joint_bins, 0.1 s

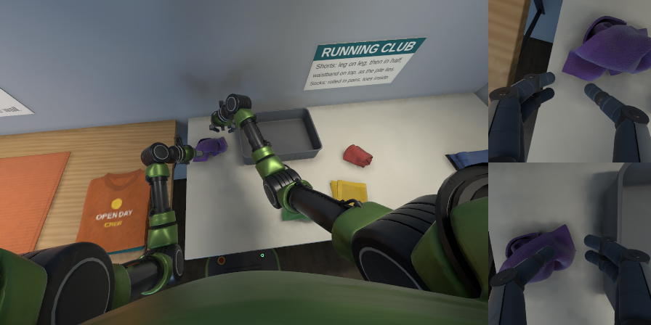R joints -18 31 73 34 -77 99, 687 27 916, 31 0 -95, 4 -100 1, 39, tips 0 -28 146, 12 27 147, -12 28 147. L joints 5 1 107 43 -82 90, 564 184 885, 40 0 -92, 16 -99 7, 39, tips 0 29 146, 12 -27 147, -12 -27 147. Torso joints 648. Base. Camera 99 -6 1636, 48 -5 -88, -11 -99 0

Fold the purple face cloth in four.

128 132 117 130 130 121 62 128 131 127 128 126 127 128 126 127 128 132 121 128 126 127 61 128 125 127 128 130 127 128 131 127 128 128 128 128
